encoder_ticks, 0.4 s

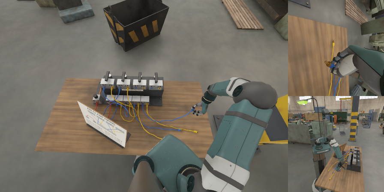R joints -23 59 90 57 115, 467 200 999, -32 45 -83, -24 -89 -39, 8, tips 14 34 124, 24 56 126, 5 56 125. Torso joints 880. Base. Head 51 63. Camera -16 221 1812, 28 35 -89, 78 -63 0
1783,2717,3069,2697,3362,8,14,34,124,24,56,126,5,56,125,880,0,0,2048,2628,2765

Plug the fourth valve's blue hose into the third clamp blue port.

1781,2715,3072,2696,3363,0,18,56,115,20,39,118,5,49,122,880,-64,-4,2142,2628,2765
